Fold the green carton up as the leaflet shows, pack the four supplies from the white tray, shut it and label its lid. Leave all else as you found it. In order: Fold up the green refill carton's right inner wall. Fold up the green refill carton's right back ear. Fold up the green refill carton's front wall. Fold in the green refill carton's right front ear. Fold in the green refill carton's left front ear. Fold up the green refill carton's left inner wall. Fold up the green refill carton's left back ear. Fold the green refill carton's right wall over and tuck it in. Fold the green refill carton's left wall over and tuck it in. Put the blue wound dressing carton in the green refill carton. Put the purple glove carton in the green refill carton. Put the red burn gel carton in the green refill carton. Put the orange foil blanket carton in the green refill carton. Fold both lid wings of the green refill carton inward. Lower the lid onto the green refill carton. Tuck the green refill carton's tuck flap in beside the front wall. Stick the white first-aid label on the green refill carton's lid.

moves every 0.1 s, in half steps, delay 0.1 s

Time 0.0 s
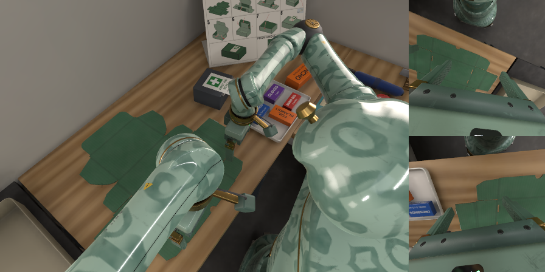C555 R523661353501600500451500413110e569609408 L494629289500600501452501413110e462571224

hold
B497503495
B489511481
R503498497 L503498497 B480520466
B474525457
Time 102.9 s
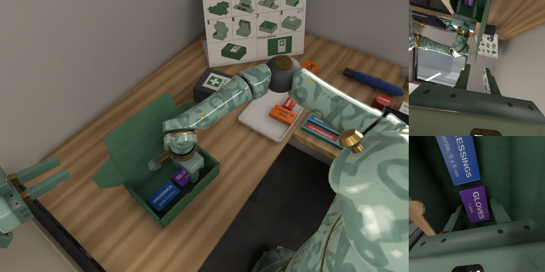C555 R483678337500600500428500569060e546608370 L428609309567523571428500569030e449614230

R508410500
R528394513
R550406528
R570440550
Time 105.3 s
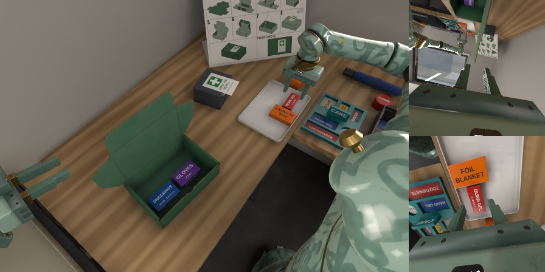C555 R577667408500600499420500560052e643616378 L428609310567523571428500569030e449614230

hold
R504520502503498500500
R506542503503498500496
R504550502
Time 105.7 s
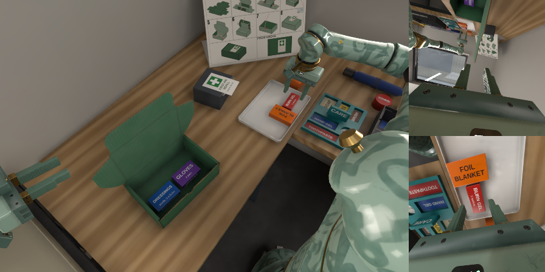C555 R577671408500600500419500559050e643616378 L428609309567523571428500569030e449614230

R503544500500500500495
R500536500
R500526500500500500496
R501514499
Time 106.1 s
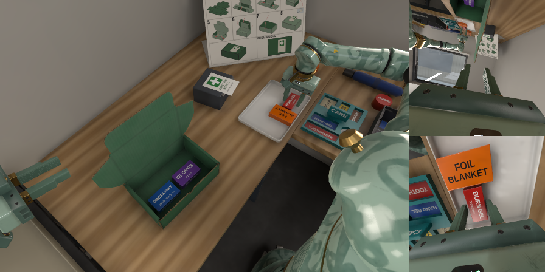C555 R578680408500600500419500559038e643616378 L428609309567523571428500569030e449614230

R501502499500500500496
hold
R500498500501500501496
hold
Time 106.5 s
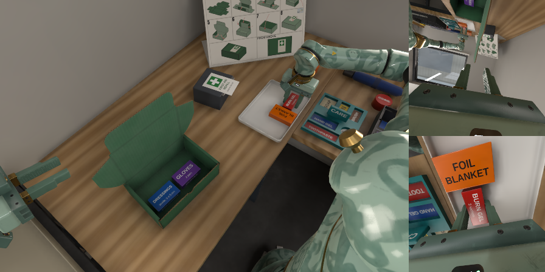C555 R578681408500600500419500559036e643617378 L428609309567523571428500569030e449614230

R501496499500500500496
R501486499
R499468499
R493436493500500500505
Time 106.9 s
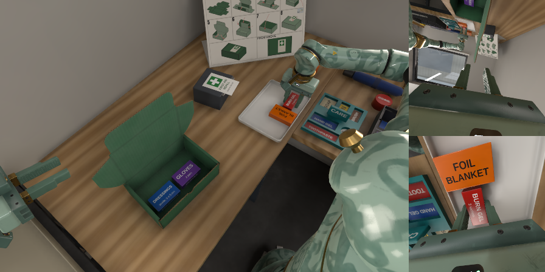C555 R578679408500600500419500559035e643616378 L428609309567523571428500569030e449614230

R482410484
R457416461500504500500
R432440443
R415466431499504499500
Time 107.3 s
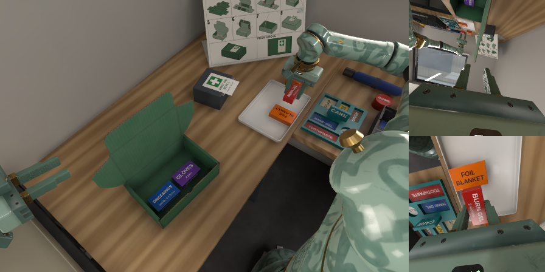C555 R573664404500600501420499560035e641614379 L428609309567523571428500569030e449614230

R407486425499504499500e429458532 Le500502500
R405496422500504500500e419456530
R405496422500504503500e412460528
R406496421499506501500
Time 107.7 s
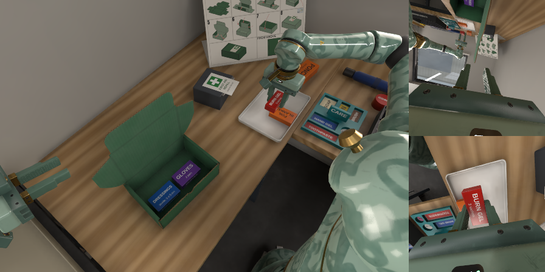C555 R551660387501600501422500562035e621604387 L428609309567523571428500569030e449614230

R405496422
R403498420499504501500
R403498420498504504500
R403496420498506504500
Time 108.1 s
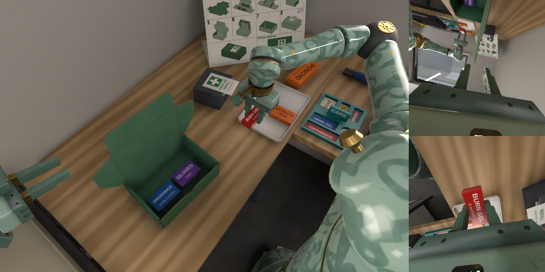C555 R534659373501600501424500565035e603599390 L428609309567523571428500569030e449614230

R405496422499506501500
R403498420
R403498420499504501500
R403496420
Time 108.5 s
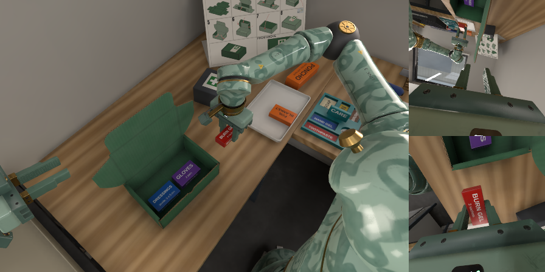C555 R511658354501600501426500567035e572597384 L428609309567523571428500569030e449614230

R405496422500502503500
R405496422
R405496422
R406498423
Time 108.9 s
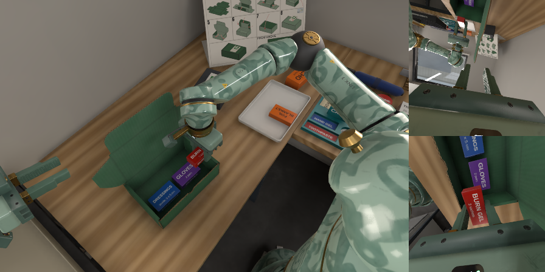C555 R493658340501600501427500569035e555597375 L428609309567523571428500569030e449614230

R407500425
R411510429
R421520437
R451516461
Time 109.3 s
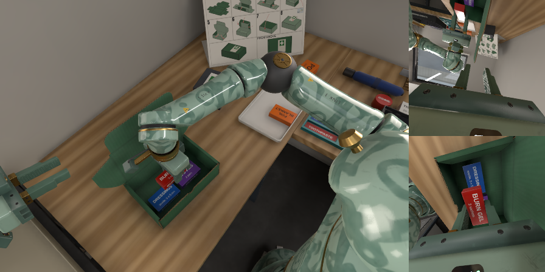C555 R471659323501600501427500569035e534599353 L427609309567523571428500569030e449614230

R482508486
hold
hold
hold
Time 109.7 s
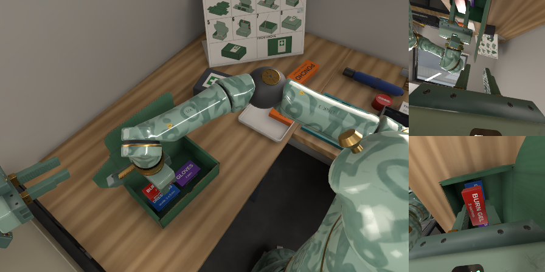C555 R467661319500600501427499569035e532600351 L428609309567523571428500569030e449614230

R501498499
R501520501499502499500
R501558504
R503576503
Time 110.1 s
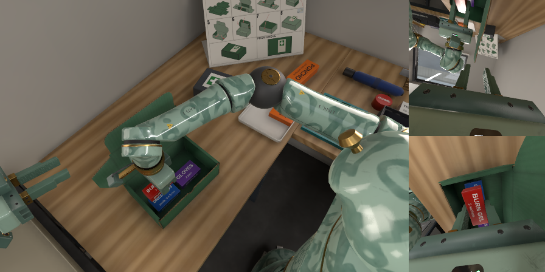C555 R467664320501600500428500569035e531604351 L428609309567523571428500569030e449614230

R501562501499502501500
R500536500499502501514
hold
R501502499
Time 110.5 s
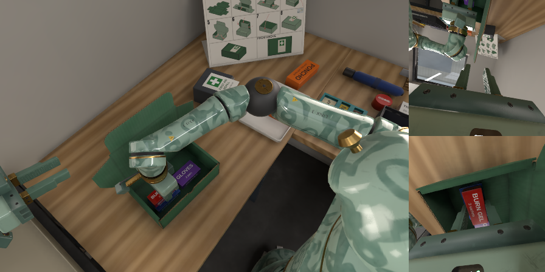C555 R467675320501600499428501570049e531609352 L428609309567523571428500569030e449614230

hold
R506472500
R508426500
R524402511
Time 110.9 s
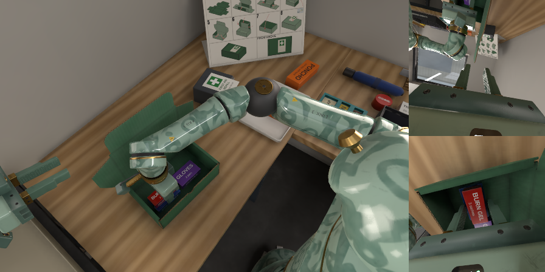C555 R468672320500600500428501570049e532605353 L427609309567522571428500569030e449614230

R551408529
R576436550
R592470568
R600492574501510499500
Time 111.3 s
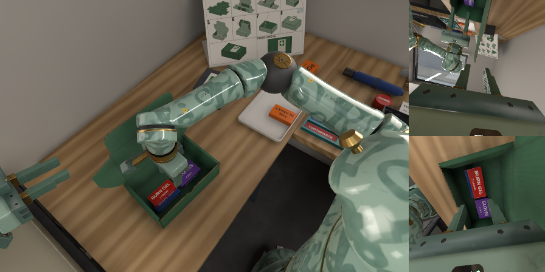C555 R479655328500600500428500570049e545595366 L428609309567522571428500569030e449614230

R603500577501528499500
R604502576499542499517
R604504576499550499500
R604506576500554497500
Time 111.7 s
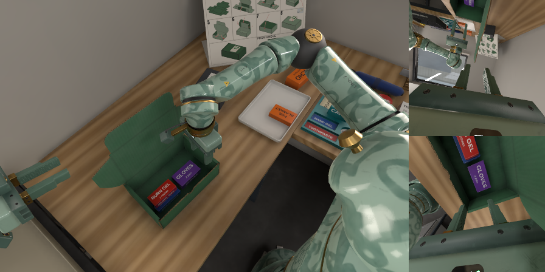C555 R498655342499600500442500581052e561595378 L427609309567522571428500569030e449614230

R605506577500556497500
R605504577500556497500
R603504577500554497500
R603504577500554497500
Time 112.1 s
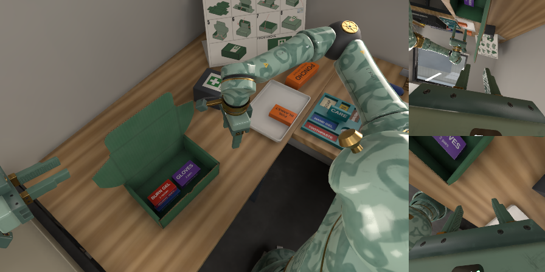C555 R522656360500600500483500598066e592599389 L428609309567522571428500569030e449614230

R604504576501554499500
R604504576501556499500
R604504576500556500500
R603506574499554499500
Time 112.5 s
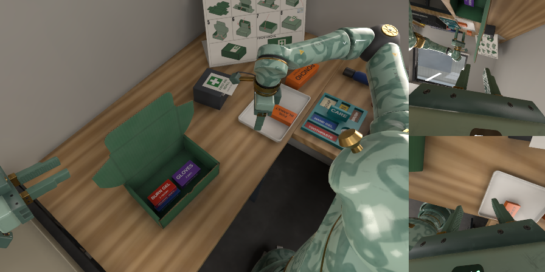C555 R544656376500600500522500597066e619605388 L428609309567522571428500569030e449614230

R603508574500554497500
R590528567500546497500
R573556553500534497500
R548560535501520499500
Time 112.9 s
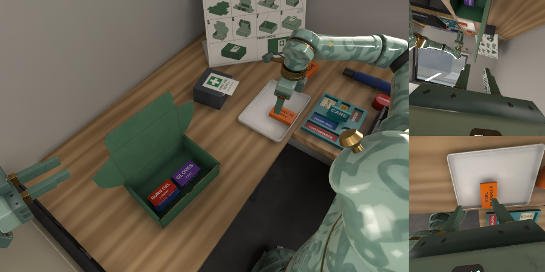C555 R562659389499600499552501585066e634610383 L428609309567522571428500569030e449614230

R523532517501510499500
hold
hold
hold
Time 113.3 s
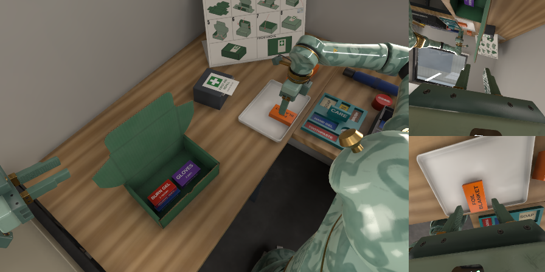C555 R568667394500600499560500580066e639614380 L428609309567523571428500569030e449614230

R499524499501502499500
R499546499503504500496
R499550499501504501500
R500546500
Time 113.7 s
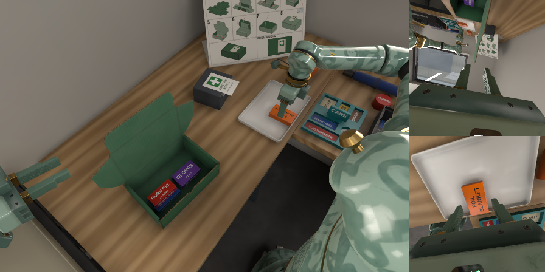C555 R568673393501600500562499579062e638614381 L428609309567523571428500569030e449614230

R500536500500500500495
R500526500
R501514499500500500496
hold
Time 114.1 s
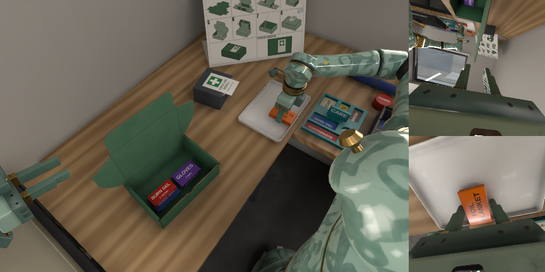C555 R567680394501600500562499579057e638615381 L428609309567523571428500569030e449614230

R501500499501500501496
hold
R500498500500500500500
R500496500500500500496
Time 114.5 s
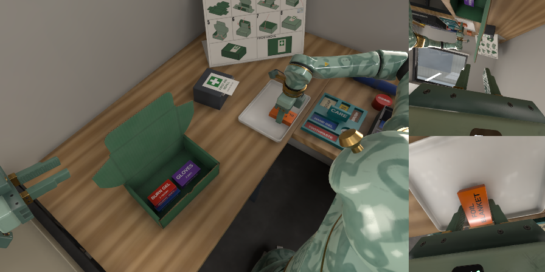C555 R568681393500600501562499579052e638615381 L428609309567523571428500569030e449614230

R500486500
R500468497500498500505
R495438494500482500500
R484414488500464500500
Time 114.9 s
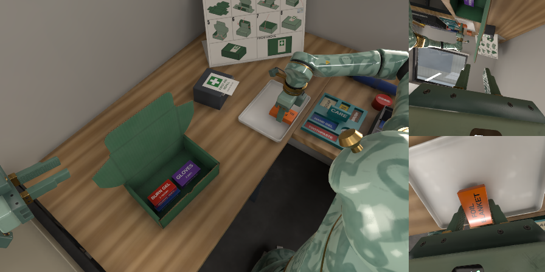C555 R567676393500600501560499580051e638614381 L428609309567523571428500569030e449614230

R463420471499450499500
R443440458499440499500e445468529
R427464450500434500500e429464529
R422480447500434500500
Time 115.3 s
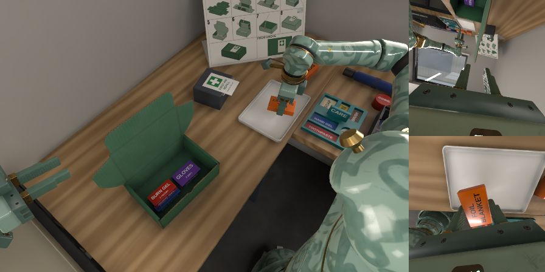C555 R558661387500600500525499597051e628608385 L428609309567523571428500569030e449614230

R420492445500436500500
R419496444500436500500
R418496442499434501500
R418496442499434501500
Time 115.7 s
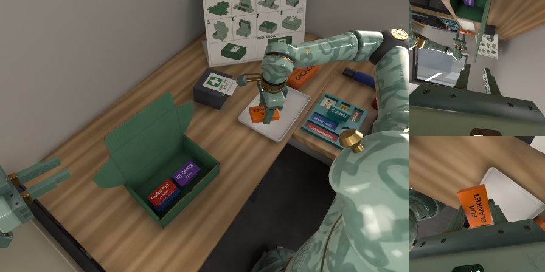C555 R541659375501600501477499597051e609603390 L428609309567523571428500569030e449614230

R418496442499434501500
R419496444500438500500
R414496441499450501500e399480487
R411496438499466501500
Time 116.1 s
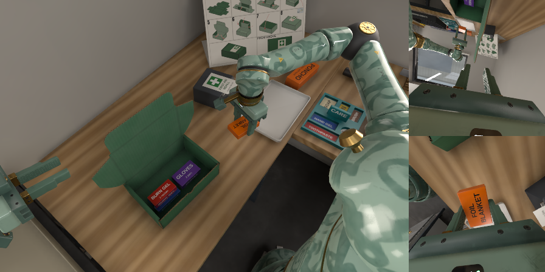C555 R525659365501600501439500579051e593600390 L428609309567523571428500569030e449614230

R407496436
R404496433500496503500
R404496433
R404498433
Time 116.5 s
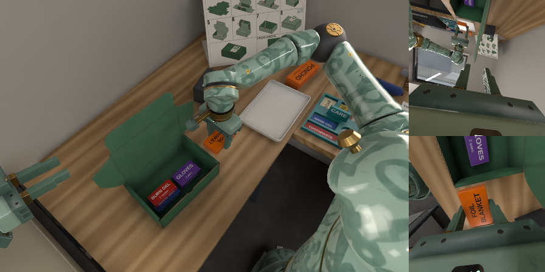C555 R506658352501600501428500569051e570597383 L428609309567523571428500569030e448614230

R407510436499500501500
R416520444
R449516465
hold
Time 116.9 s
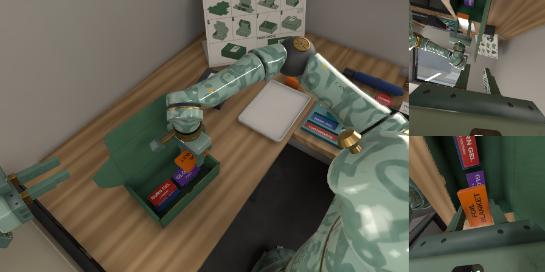C555 R485660338502600501427501568051e548599370 L427609309567523571428500569030e448614230

hold
R501500501
R499506499
R497540500500502500500
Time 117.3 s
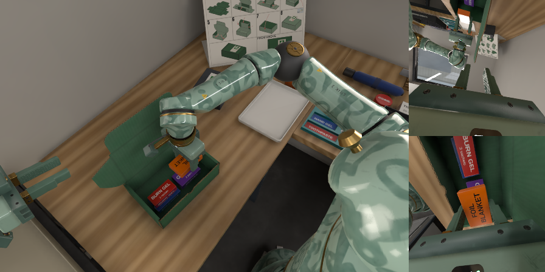C555 R484660337500600500427500569051e548599370 L428609309567523571428500569030e448614230

R497572503499502501500
R497570503
R499548501500500503512
R501522499
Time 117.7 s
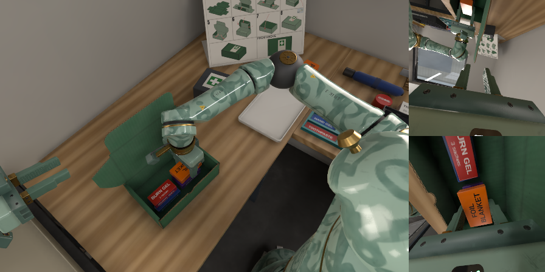C555 R483672338500600500428500569051e547606371 L427609310567523571428500569030e448614230

R501506499500500500500
hold
R501492499
R503456500
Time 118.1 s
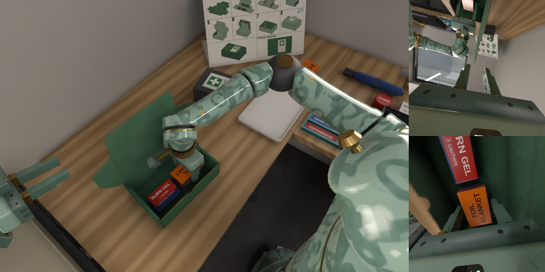C555 R483675337500600500428500569063e547608371 L428609309567523571428500569030e448614230

R503416500
R507398505
R512398510
R523406522496500504500
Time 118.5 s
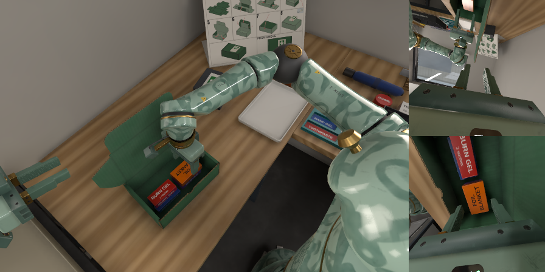C555 R484658338500600500428500569063e550596371 L428609309567522571428500569030e448614230

R535412536491500508496 L506500503
R545420546490500509500 L526506522
R546426553490500509496 L545512543
R538432560488500508500 L554516551
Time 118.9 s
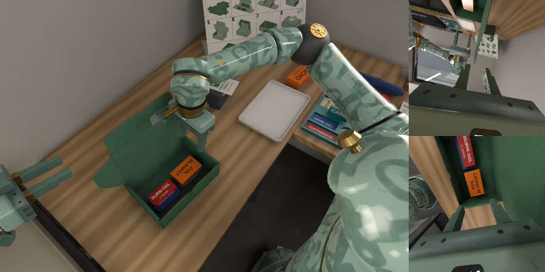C555 R490642345494600495428500569059e560590376 L430610311567523570428500569030e448616230

R529436571488500508496 L553514549
R512446581490500509500 L534508531
R496460585490500509496
R475486580490500509500
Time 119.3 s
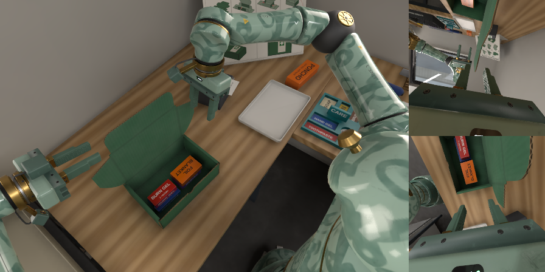C555 R496629360487598486428500569051e573588382 L439613321567523570428500569030e449621230

R463510569490500509496
R471516543
R489508515499502501496
hold
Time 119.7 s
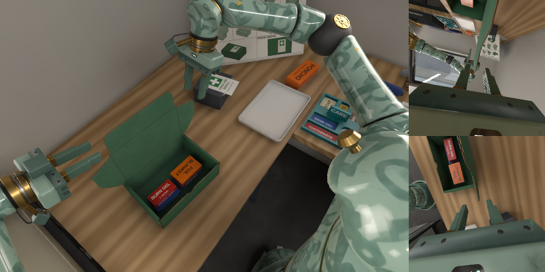C555 R490628375482596479428502569039e571590382 L439613321567523571427501569030e449621230

R502500496501500501495
hold
hold
L515504513
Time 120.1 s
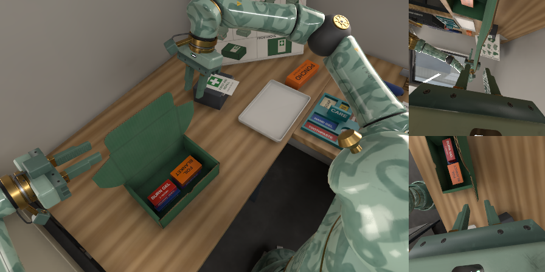C555 R490629374481596479428501569034e571590382 L439613321567523571428500569030e449621230

L530508527
L537510534501500501500
L531510531501500501470
L520506519
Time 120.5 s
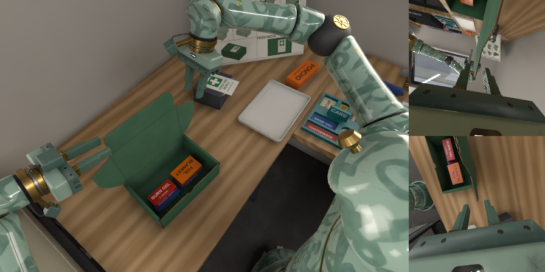C555 R490629374481596479428501570034e571590382 L444614326567523571428500569030e449623232

hold
hold
L503500497504500504500
L509504492523500522500
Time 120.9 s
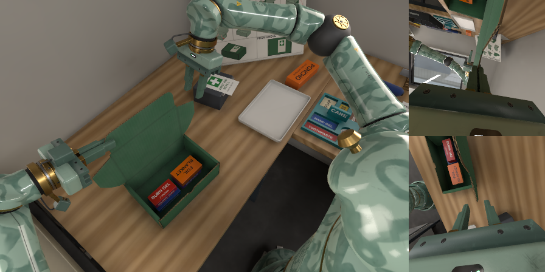C555 R490629374481596479428501569034e571590382 L446615328567523571428499569002e450625232

L516508485543502544500
L518514481554502556500
L516518482555502558500
L516522485555502558500e512556459
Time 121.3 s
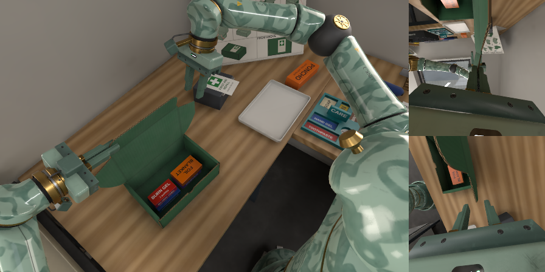C555 R490629374481596479428501569034e571590382 L450616325560520577435456562002e450633222

L515526487555502561500e517558465
L512528489554502559500
L510530491553502558500
L509534495553502558500
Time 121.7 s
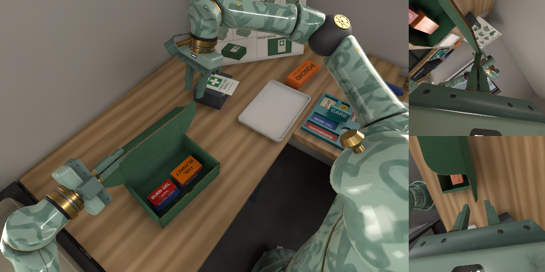C555 R490629374481596479428501569034e571590382 L452619322554512583459417538002e452642217

L507534496553502558500
L504536499553502558500
L501536501550500558500
L498536507550500558500
